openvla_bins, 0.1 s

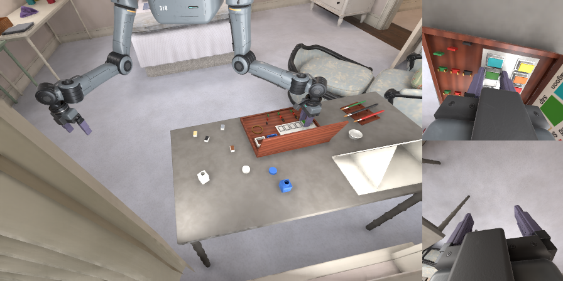R -625 -49 938, 9 65 75, -97 -12 22, 94. L 483 -99 1023, 9 65 76, 20 73 -65, 38. Base. Camera 789, -9 -65 -75

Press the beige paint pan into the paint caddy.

128 128 128 128 128 128 255 127 125 124 128 129 127 102 128 128 128
